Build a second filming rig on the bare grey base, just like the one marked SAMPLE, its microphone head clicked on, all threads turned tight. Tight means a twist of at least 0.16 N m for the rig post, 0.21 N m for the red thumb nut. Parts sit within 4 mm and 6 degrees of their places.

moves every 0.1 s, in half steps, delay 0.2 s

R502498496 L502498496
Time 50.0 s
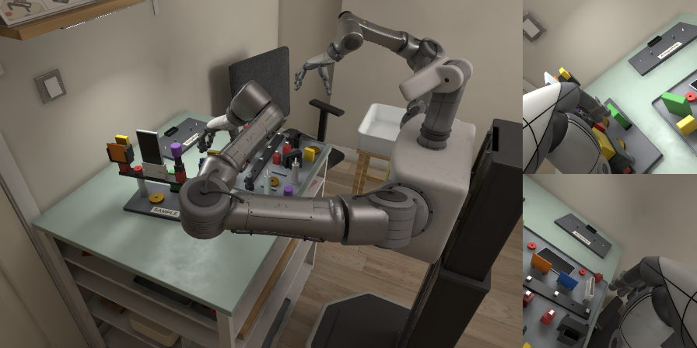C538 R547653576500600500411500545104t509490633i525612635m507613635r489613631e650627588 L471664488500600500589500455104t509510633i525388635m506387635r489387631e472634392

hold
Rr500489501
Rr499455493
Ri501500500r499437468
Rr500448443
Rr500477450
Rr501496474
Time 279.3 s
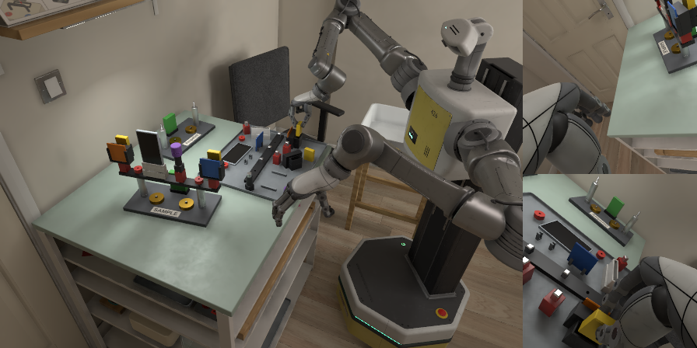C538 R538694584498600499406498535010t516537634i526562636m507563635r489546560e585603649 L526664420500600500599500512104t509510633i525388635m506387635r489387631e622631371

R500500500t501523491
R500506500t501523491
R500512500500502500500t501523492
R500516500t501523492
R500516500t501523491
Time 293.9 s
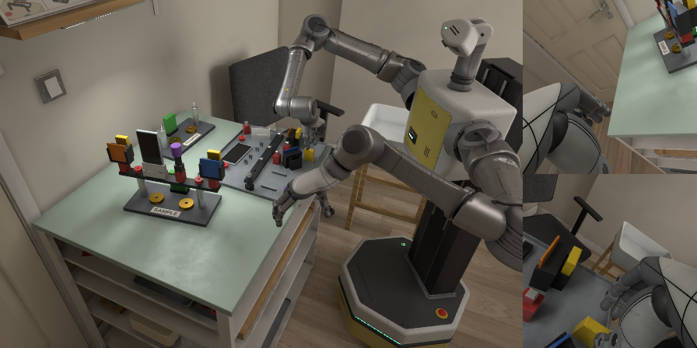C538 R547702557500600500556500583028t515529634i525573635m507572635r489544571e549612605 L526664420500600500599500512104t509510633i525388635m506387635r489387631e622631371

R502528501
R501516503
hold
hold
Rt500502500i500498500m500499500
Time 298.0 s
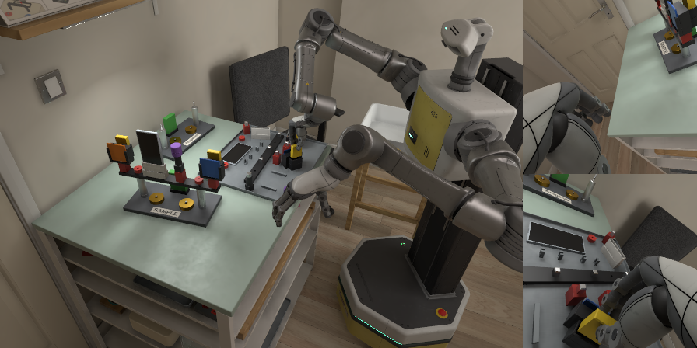C538 R532695544500600501455499589010t516537634i526562636m507563635r489547560e549603594 L526664420500600500599500512104t509510633i525388635m506387635r489387631e622631371

R501506503t502521492
R503512504499498502500t502521492e497502496
R503514504t502521492
R502512501t502521492
Rt502521492
Rt502521492
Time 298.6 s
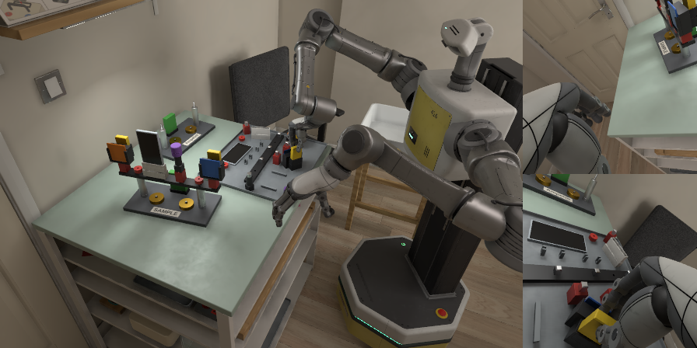C538 R532697544499600501454499589010t516537634i526562636m507563635r489547560e548604593 L526664420500600500599500512104t509510633i525388635m506387635r489387631e622631371

Rt502521492
Rt502521492
R501502503t502521492
R501514503t502521492
R501526503t502516495i498491497m499492497
R502520501t500506499i499497499m500497499
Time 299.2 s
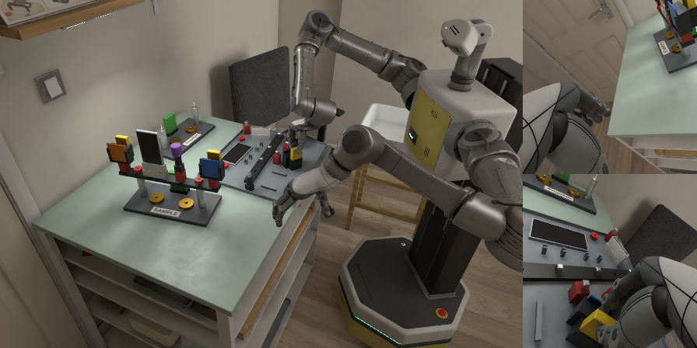C538 R532699544499600501454499589010t516537634i526562636m507563635r489547560e548605593 L526664420500600500599500512104t509510633i525388635m506387635r489387631e622631371

Rt500499500i500501500m500501500
R504498502500500500500
R503500504i500501500m500501500
Rt500500499i500501500m500501500
Rt500498500i500503500m500503500
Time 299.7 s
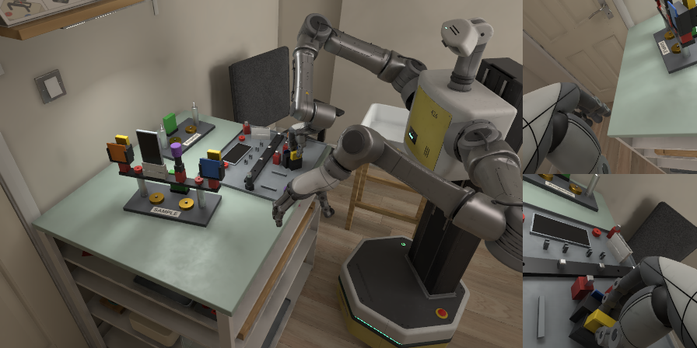C538 R532702544499600501454499589014t516535634i526564636m507564635r489547560e547607592 L526664420500600500599500512104t509510633i525388635m506387635r489387631e622631371

Rt499495500i500506500m500506500r500499503
Ri500505500m500504500r500497506
Rt500498500r500497507
Rm499501500r500498507
Rm499501500
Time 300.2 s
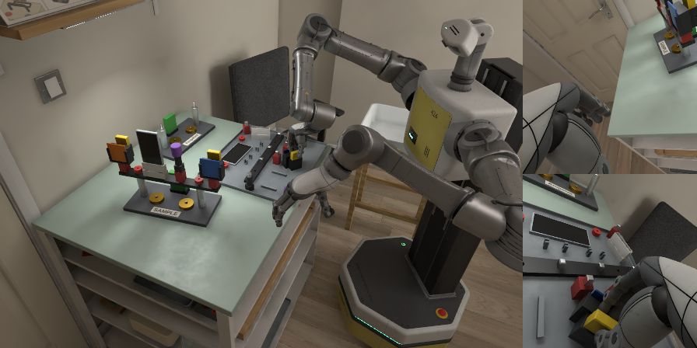C538 R532702544499600501454499589023t515530634i526570636m507569635r489545565e547607592 L526664420500600500599500512104t509510633i525388635m506387635r489387631e622631371

Rr500500503
Rm500501500
hold
R502494501
R502478501
R501460498500496500500
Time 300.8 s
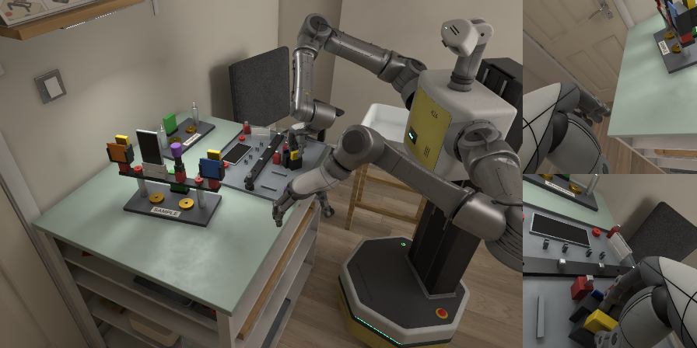C538 R532702544499600501454499589024t515531634i526570636m507570635r489544571e547607592 L526664420500600500599500512104t509510633i525388635m506387635r489387631e622631371

R500450491500484500500
R497452480500470500500t500498500i500502499m500502500
R494464469500456500500t499495500i500506499m500506500
R493476459500444500500t499492500i500509500m500509500
R491490454500436500500t499492500i500509500m500508500e507486499
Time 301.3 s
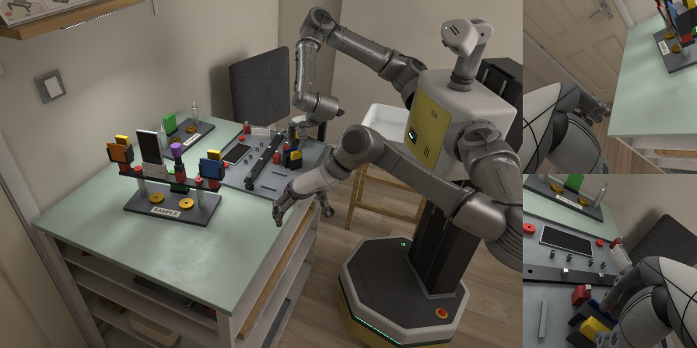C538 R532692541499600501441499580026t515530634i526571635m507572635r489544571e551600594 L526664420500600500599500512104t509510633i525388635m506387635r489387631e622631371

R492500452498434499500t499494500m500505500e504492502
R490506451497432501500
R490512451497432501500
R490518451497432501500
R492520452498432499500
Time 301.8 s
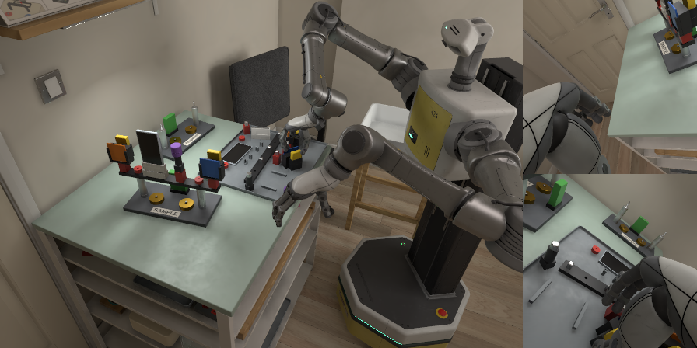C538 R529691528499600501406499533045t514521634i526581635m507581635r489544571e551598595 L526664420500600500599500512104t509510633i525388635m506387635r489387631e622631371

R492524452498430499500
R490528451497432501500
R490530451497432501500e490530510
R490532451498432499500e488530505
R493532455498436499500e487534502
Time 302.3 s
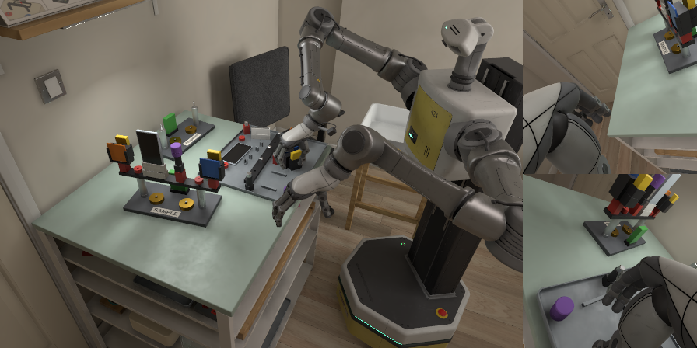C538 R526697514500600501404500471045t514520634i526581635m507581635r489544571e549604598 L526664420500600500599500512104t509510633i525388635m506387635r489387631e622631371

R493532459497444501500e486534497
R493524471496458500500
R496518482496472498500
R499510493498486499500
hold
